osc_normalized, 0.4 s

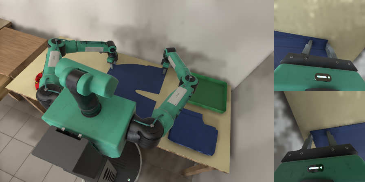R 772 -213 15, 0 0 -100, -100 -1 0, 50. L 661 227 15, 0 0 -100, 100 0 0, 50. Base. Camera -143 -245 1006, 53 16 -84, 34 -94 4

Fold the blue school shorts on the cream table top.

[0.001, 0.001, -0.022, 0.000, 0.000, 0.000, 0.09, -0.001, 0.000, -0.013, 0.000, 0.000, 0.000, 0.10, 0.000, 0.000, 0.000]
